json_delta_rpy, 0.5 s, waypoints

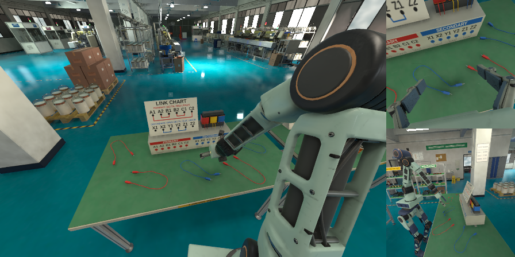R 515 64 172, 54 7 -84, 26 -96 8, 138. Base. Camera 6 143 752, 79 7 -61, 9 -100 0

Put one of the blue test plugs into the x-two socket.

{"arm": {"position": {"x": 0.2, "y": -11.6, "z": -4.2}, "rotation": {"roll": 5.0, "pitch": 1.4, "yaw": -9.9}}}
